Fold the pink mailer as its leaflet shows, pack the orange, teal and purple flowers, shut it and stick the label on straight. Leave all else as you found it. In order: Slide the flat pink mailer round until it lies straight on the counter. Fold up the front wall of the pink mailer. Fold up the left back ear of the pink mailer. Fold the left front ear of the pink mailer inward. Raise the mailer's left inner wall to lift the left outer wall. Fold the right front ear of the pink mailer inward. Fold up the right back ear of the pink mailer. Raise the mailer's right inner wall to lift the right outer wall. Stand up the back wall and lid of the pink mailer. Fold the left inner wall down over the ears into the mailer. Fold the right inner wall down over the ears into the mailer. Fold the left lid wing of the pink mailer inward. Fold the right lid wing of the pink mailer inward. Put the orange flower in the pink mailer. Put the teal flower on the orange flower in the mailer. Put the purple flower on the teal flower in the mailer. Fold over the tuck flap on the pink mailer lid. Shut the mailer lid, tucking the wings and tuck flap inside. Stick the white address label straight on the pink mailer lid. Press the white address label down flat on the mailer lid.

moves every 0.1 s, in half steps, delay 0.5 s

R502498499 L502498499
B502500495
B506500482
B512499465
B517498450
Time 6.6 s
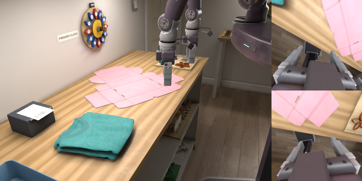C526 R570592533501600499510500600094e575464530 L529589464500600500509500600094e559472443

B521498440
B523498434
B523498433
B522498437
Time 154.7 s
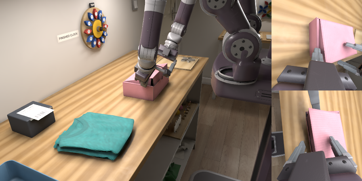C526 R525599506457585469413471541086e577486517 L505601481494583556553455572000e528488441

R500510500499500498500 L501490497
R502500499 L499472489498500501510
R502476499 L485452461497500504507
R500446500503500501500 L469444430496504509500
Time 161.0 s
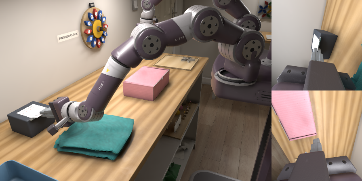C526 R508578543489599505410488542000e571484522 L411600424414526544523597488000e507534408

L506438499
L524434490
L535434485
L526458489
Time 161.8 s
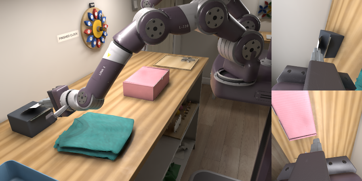C526 R508578543489599505410488542000e571484522 L414588423414527544524596488000e510524407

hold
L506494499
hold
L504496500
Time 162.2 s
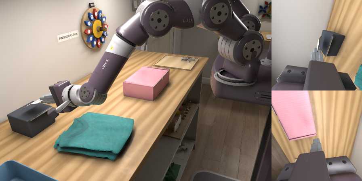C526 R508579543489599505410488542000e571484522 L415585422415528544525596488000e512519407

hold
hold
L541492533499500498500
L582486564498500496500
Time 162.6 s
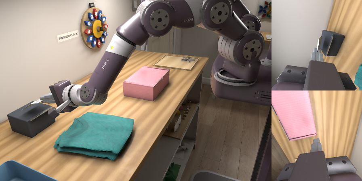C526 R508578543489599505410488542000e571484522 L416584422415527544524596488000e512518407

L598482578498500496500
L599486580498500496500
L596488579498500496500
L593490578498502496500
L593490578498502496500
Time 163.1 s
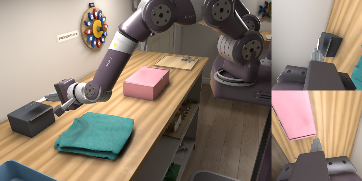C526 R507579542489599505410488542000e571484522 L421584426415528544525596487000e514516408

L593490578498500496500
L595492582498500496500
L593496583498502496500
L589498583498502496500
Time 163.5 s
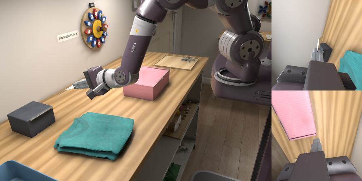C526 R508579543489599505410488542000e571484522 L442581443415531542528595486000e523504418

L590500585497500495500
L588502585
L588502585498500496500
L587502584498500496500
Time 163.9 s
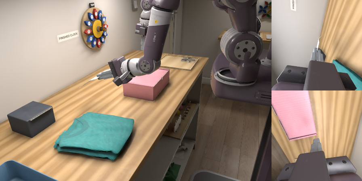C526 R508579543489599505410488542000e571484522 L462579460416534542531594485000e534496429

L591502586498502496500
L587500584498502496500
L587502584498500496500
L584502583498500496500
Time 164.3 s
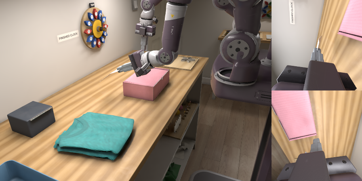C526 R508579543489599505410488542000e571484522 L481580478417537541533593484000e545493442

L584502581500500496500
L571500569500500496500
L555500551498502496500
L530500528498502496500
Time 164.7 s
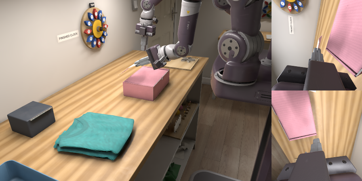C526 R508579543489599505410488542000e571484522 L499580497417540540536592482000e557491455

L511500508
L502498499
hold
hold
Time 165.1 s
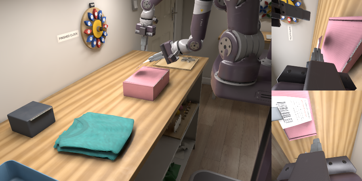C526 R508579543489599505410488542000e571484522 L515581513418543539539590482000e569492465

hold
L499500498
L498502496
hold
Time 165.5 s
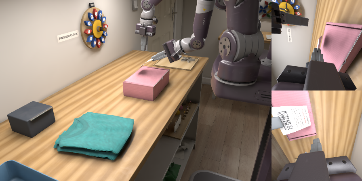C526 R508579543489599505410488542000e571484522 L518581515419544539540590481000e571492467

hold
hold
L504518498498500496500
R501502493 L507540496496500493500
R494524465 L513550491494500488500
